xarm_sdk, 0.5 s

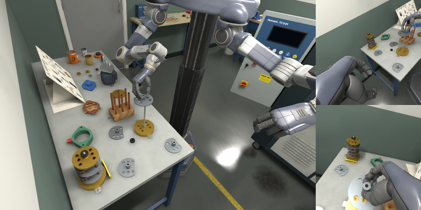R 427 -10 1071, 21 37 -91, 87 -50 0, 14, tips 15 30 124, 24 58 125, 6 60 125, -10 43 56, -22 42 51. L 423 501 1213, -22 -26 -94, -77 64 0, 36, tips 15 -21 124, 23 -73 126, 6 -72 126, -10 -40 66, -21 -39 60. Base. Camera 958 414 1613, -64 -40 -66, -59 81 8
right.set_servo_cartesian([426.5, -10.2, 1071.0, -179.9, -25.1, 59.9])
right.set_gripper_position(122)
right.move_thumb(14.9, 30.4, 124.4)
right.move_index(24.0, 58.1, 125.5)
right.move_middle(6.0, 60.2, 124.6)
right.move_ring(-10.0, 42.7, 56.1)
right.move_little(-21.7, 41.7, 51.1)
left.set_servo_cartesian([422.7, 501.3, 1212.6, -179.8, -20.0, -130.1])
left.set_gripper_position(320)
left.move_thumb(15.0, -21.2, 124.3)
left.move_index(23.3, -72.5, 125.9)
left.move_middle(6.1, -72.1, 125.5)
left.move_ring(-10.0, -40.2, 66.1)
left.move_little(-21.4, -39.1, 59.7)
base.move(0.0, 0.0, 0.0)

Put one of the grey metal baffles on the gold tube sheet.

right.set_servo_cartesian([422.9, -4.5, 1060.4, -179.6, -25.3, 60.6])
right.set_gripper_position(0)
right.move_thumb(16.7, 43.4, 120.9)
right.move_index(22.5, 50.5, 122.8)
right.move_middle(5.6, 54.9, 122.7)
right.move_ring(-10.1, 42.3, 56.2)
right.move_little(-21.2, 41.2, 51.3)
left.set_servo_cartesian([422.5, 500.6, 1212.8, -179.8, -20.0, -130.0])
left.set_gripper_position(318)
left.move_thumb(15.1, -21.7, 124.6)
left.move_index(23.3, -72.7, 125.9)
left.move_middle(6.8, -72.7, 125.4)
left.move_little(-21.5, -38.6, 59.3)
